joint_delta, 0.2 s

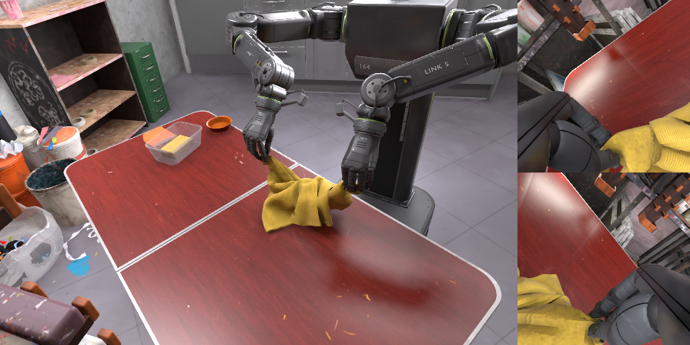R joints 99 39 -104 101 60 -65 71, 592 -134 143, 0 0 -100, 100 1 0, 0, tips 12 33 105, 19 44 106, 2 40 106, -10 38 103, -23 40 92. L joints 111 28 -121 99 67 -59 85, 592 100 141, -1 0 -100, -100 -8 1, 0, tips 12 -31 105, 18 -42 105, 4 -42 106, -10 -39 103, -23 -40 92. Torso joints 571. Base. Camera 1132 304 619, -61 -52 -60, -59 80 -10

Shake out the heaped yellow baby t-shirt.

R533498524491546470467500t506538476i496477488m503488492r500500500l500500500 L535520521495551483441500t506461476i497523487m501513492r500499500l500499500
